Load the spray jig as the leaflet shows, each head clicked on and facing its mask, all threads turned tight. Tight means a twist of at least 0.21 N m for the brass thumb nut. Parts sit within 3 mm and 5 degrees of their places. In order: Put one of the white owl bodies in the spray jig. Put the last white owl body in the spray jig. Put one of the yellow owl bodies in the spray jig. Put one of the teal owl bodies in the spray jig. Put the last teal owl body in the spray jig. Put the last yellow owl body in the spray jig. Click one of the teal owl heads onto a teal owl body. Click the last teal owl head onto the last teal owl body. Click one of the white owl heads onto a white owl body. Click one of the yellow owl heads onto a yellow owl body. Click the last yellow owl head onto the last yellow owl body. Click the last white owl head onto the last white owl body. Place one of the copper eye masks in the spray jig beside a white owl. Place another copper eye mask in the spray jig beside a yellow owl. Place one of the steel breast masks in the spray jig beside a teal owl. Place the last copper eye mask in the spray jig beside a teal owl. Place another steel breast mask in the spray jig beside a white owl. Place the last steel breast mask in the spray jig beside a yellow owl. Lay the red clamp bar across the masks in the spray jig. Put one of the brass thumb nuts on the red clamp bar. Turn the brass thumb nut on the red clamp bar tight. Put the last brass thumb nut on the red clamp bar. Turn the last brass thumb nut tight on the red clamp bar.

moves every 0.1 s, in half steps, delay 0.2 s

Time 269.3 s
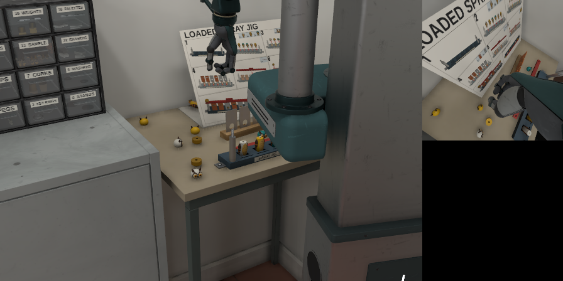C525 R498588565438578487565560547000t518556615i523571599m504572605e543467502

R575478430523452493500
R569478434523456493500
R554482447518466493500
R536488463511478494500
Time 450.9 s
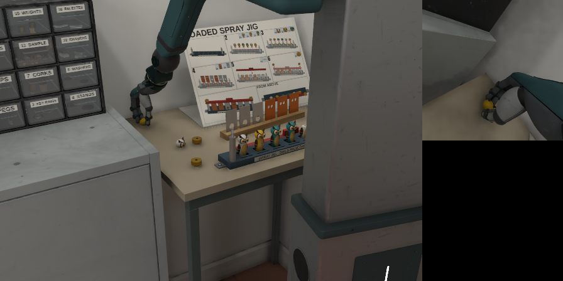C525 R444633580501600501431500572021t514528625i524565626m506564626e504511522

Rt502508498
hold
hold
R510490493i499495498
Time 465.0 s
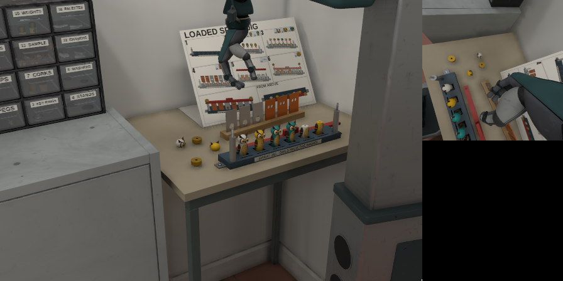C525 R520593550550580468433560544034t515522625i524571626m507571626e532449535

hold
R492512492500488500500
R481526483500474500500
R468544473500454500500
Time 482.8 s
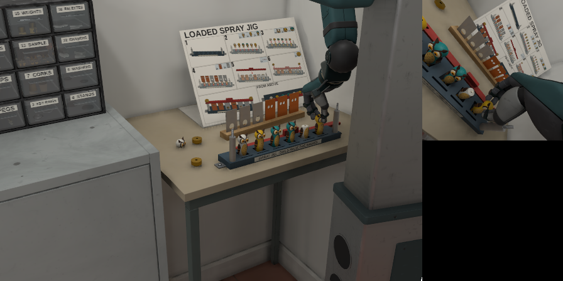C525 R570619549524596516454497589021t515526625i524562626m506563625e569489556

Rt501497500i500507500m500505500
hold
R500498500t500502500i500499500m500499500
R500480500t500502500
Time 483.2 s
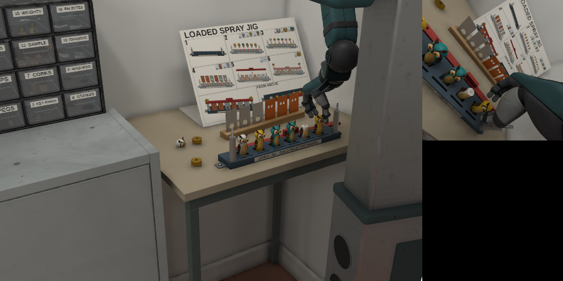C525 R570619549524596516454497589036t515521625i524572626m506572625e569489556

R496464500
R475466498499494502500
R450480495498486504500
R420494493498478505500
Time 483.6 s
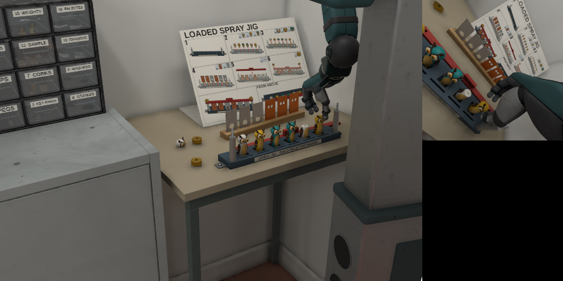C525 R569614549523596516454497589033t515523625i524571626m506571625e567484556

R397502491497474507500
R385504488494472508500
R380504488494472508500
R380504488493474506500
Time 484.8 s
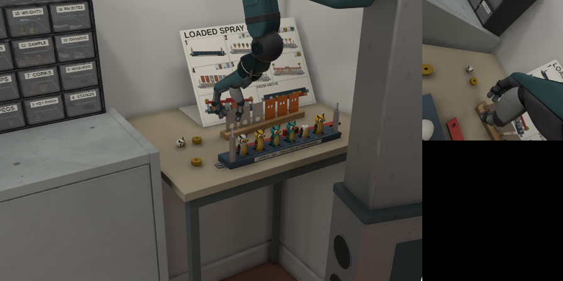C525 R503616543505599510419498559033t515523625i524571626m506571625e518476530

R394538488492492503500
R415532490495494502500
R440522493497496503500
R469512495
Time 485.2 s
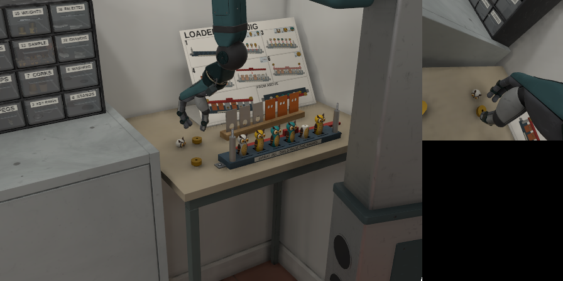C525 R480623541503600505415500553033t515523625i524571626m506571625e511483522

hold
hold
hold
hold
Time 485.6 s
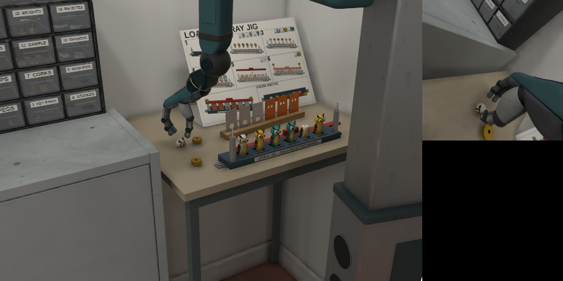C525 R475625540502600504415499552033t515523625i524571626m506571625e510485520

hold
R500500500
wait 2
R500514500498500499500
R500528500
R500534500
R500530500500500500500
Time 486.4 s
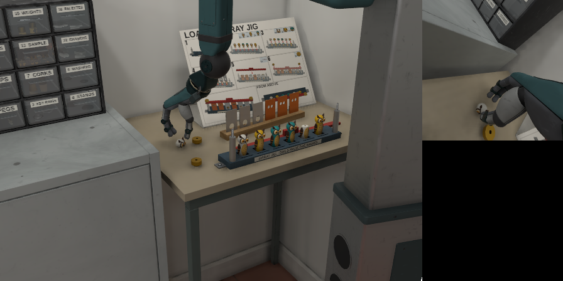C525 R475628540502600504415500552033t515523625i524571626m506571625e510488520

R500518500
hold
R500500500
hold
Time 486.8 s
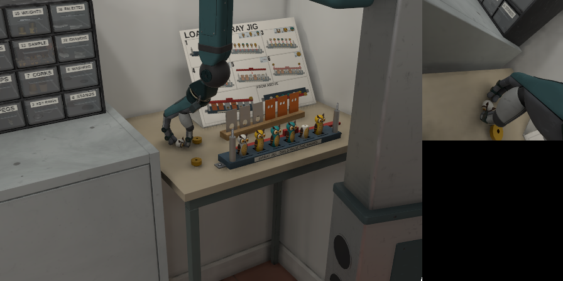C525 R474632540502600503415500552033t515523625i524571626m506571625e511492520

Rt500505500i500494500m500495500
hold
Rt500505500i500494500m500495500
Rt500505500i500494500m500495500
Rt500505500i500494500m500495500
Rt500500499i500499500m500495500
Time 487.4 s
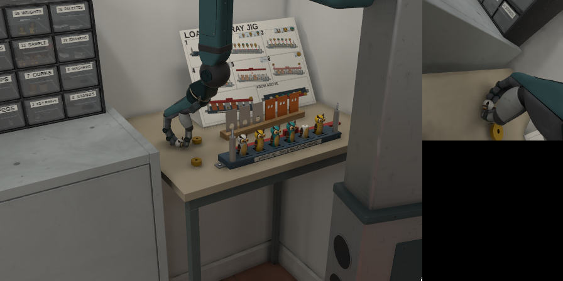C525 R475633540502600504415500552023t515528625i524565626m506566625e511492519

Rt500502499i500498499m500500499
hold
hold
hold
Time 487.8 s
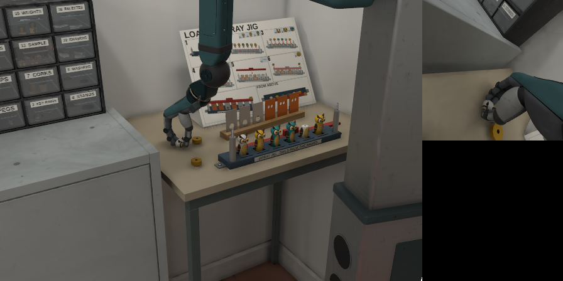C525 R474633540502600504415500552021t515527624i524563626m506563625e511492519

hold
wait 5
R500500500503496499500
R499500497511482494500
R500500496519470491500
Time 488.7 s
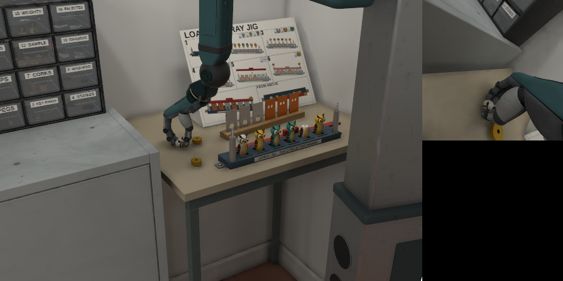C525 R474633540502600504414500552021t515528624i524563626m506564625e511492519

R499500497515476491500
R501500498506490496500
hold
R500500500
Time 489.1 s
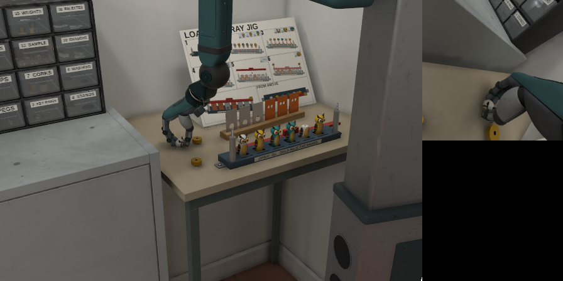C525 R474633540506599514408500538021t515528624i524563626m506564625e510492519

Rt501504499m500499500
Rt502509498i499496499m500497499
Rt502513497i499493498m500494498
Rt502514496i498492498m500494498
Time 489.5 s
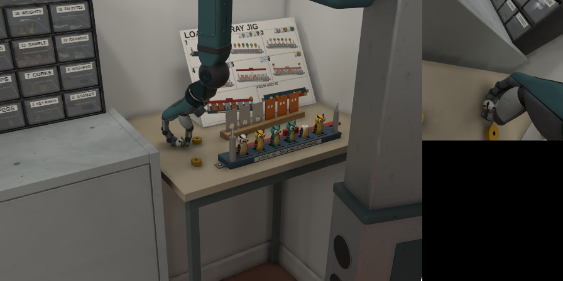C525 R474633540506599514407500538020t515528624i524563626m506564625e510492519

Rm500494498
Rt501514496
Ri499491497m500494498
hold
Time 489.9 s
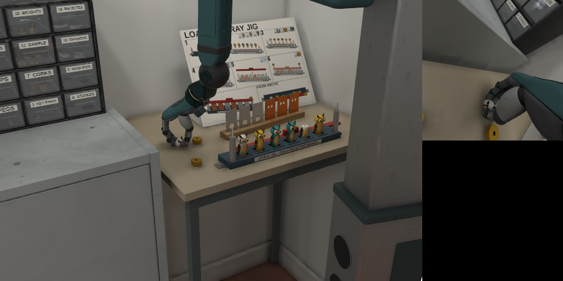C525 R474632540506599514407500538018t516530624i524563626m506563625e510492519

Rt501515496m500493498
Rt501511497i499494498m500495498
Rt500504499i499498499m500498499
Rt500499500i500501500m500501500
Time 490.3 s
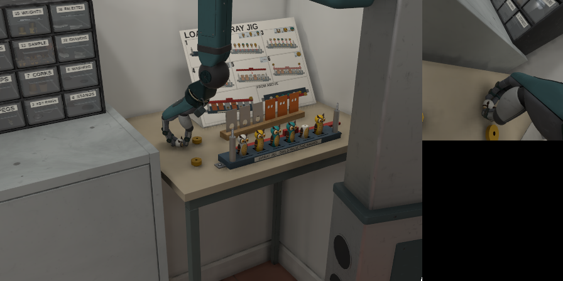C525 R474633540506599514407500538018t515530624i524562625m507563625e510492519

Rt500497500i500503500m500503500
Rt500495500i500505500m500505500
Rt500493500i500509500m500508500
Rt500496500i499507500m500505500
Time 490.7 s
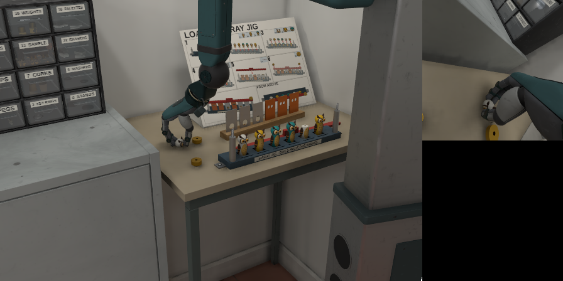C525 R474633540506599514407500538023t515527624i524564626m507565625e510492519

Ri500503500
hold
hold
hold
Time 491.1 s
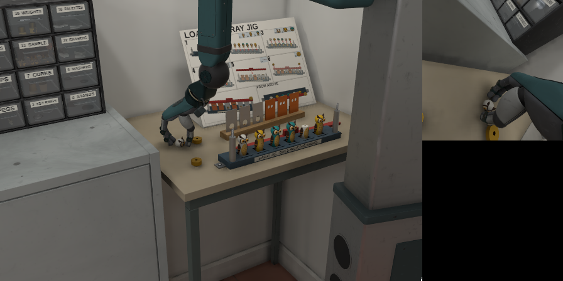C525 R474633540506599514407500538034t515522624i524571625m507571625e510493519

hold
Rt500505500i500494500m500495500
hold
Rt500505500i499494500
Rt500504500i499494500m500495500
Rt500504500i500494500
Rt500501500i500496500m500495500
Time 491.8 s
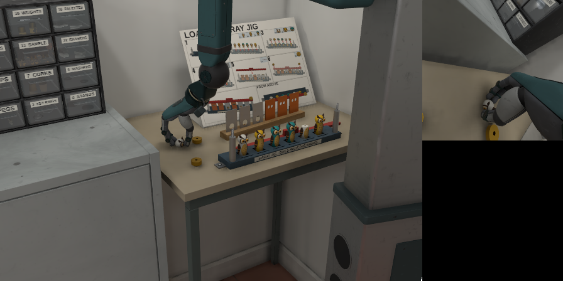C525 R474633540506599514407500538023t515527624i524565626m507566625e510493519

Rt500503499m500499499
Rt501510497i499495498m500497498
Rt502517495i499492497m499494497
Rt502519494i498491496m499493497
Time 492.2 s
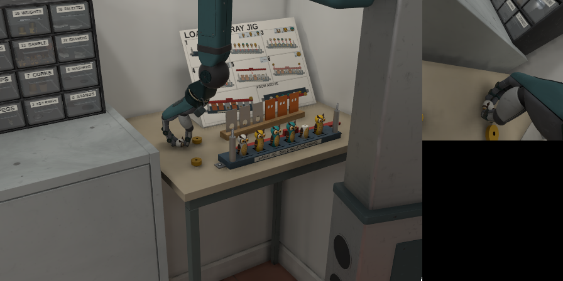C525 R474632540506599514407500538020t515527624i524562626m507563625e510492519

Ri498490497m499492497
hold
Rt501517495
hold
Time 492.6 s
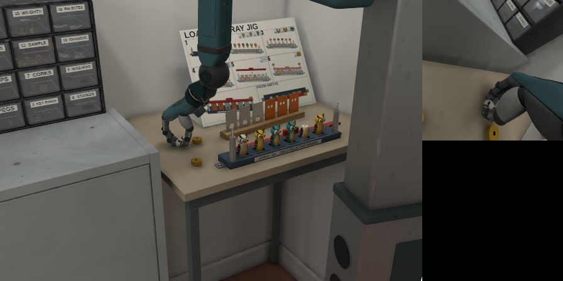C525 R474633540506599514407500538017t515530624i524562625m506563625e510493519

hold
hold
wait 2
R511486500500502500500
R526472501500504500500
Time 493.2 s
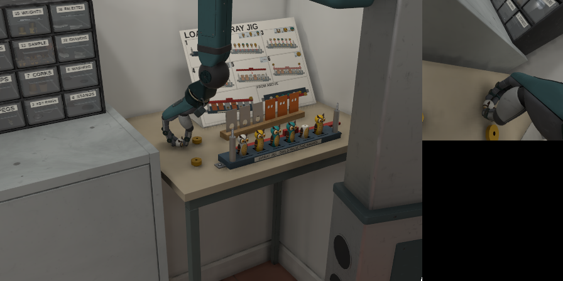C525 R474633540506599514407500538017t515530624i524562626m506563625e510492519

R556462503500506500500
R583456504503510499500
R601454503503512499500
R608454504503514499500
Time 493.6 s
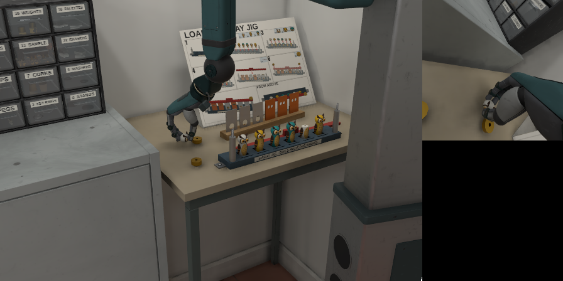C525 R482627540506599514409500541017t515530624i524562626m506563625e512484522

R611454506503518499500
R614456505503520499500
R614458505503520499500
R613458506503522499500
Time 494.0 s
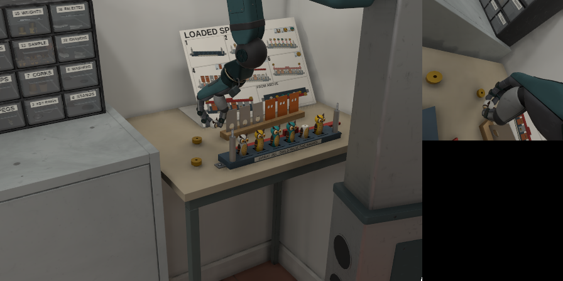C525 R504617541508599515414499551017t515530624i524562626m506563625e519476531

R615460507503524499500
R617466508503526497500
R618486506503530497500
R618510506503532499500
